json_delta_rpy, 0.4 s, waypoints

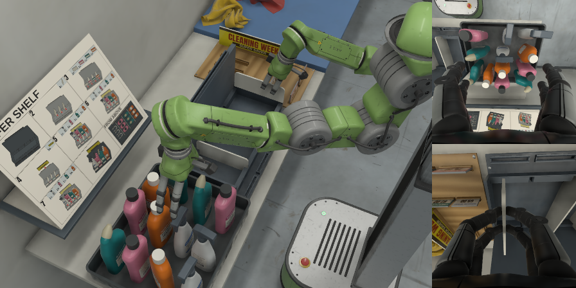R 455 -104 133, 26 -1 -96, 0 100 -1, 0, tips 18 -7 146, 18 8 146, -18 8 146, -18 -8 146. L 462 502 345, 0 0 -100, 0 100 0, 126, tips 18 74 147, 18 -74 147, -18 -74 147, -18 74 147. Base. Camera 125 1020 1311, 26 -55 -79, -90 -43 0

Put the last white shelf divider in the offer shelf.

{"right": {"position": {"x": 6.5, "y": 65.0, "z": -25.4}, "rotation": {"roll": 0.4, "pitch": -5.0, "yaw": 0.2}, "thumb": {"thumb_x": 0.0, "thumb_y": 14.9, "thumb_z": -7.9}, "index": {"index_x": 0.0, "index_y": -21.3, "index_z": -11.8}, "middle": {"middle_x": 0.0, "middle_y": -21.6, "middle_z": -11.7}, "ring": {"ring_x": 0.0, "ring_y": 21.7, "ring_z": -12.0}}, "left": {"position": {"x": 0.3, "y": -0.7, "z": -0.4}, "rotation": {"roll": 0.0, "pitch": 0.0, "yaw": -0.3}}, "base": {"forward": 0.5, "left": -0.1, "turn_left": 0.0}}
